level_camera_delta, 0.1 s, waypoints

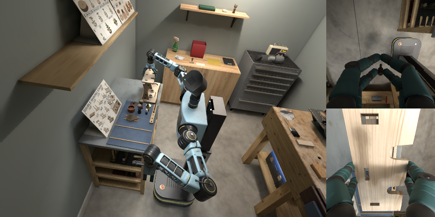R -34 900 1453, 0 100 0, 99 0 -11, 101, tips 19 -58 131, 19 59 132, -19 60 131, -19 -58 132. L 20 935 459, 0 100 -1, 11 1 99, 0, tips 19 6 130, 19 -7 130, -19 -13 131, -19 12 131. Base. Camera 1155, 7 67 74, 99 -11 0

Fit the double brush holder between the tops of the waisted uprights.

R500505500501500500485t500526502i500458501m500457501r500537501 L500500500500500500500t500498499i500504498m500506498r500494499 B500501500
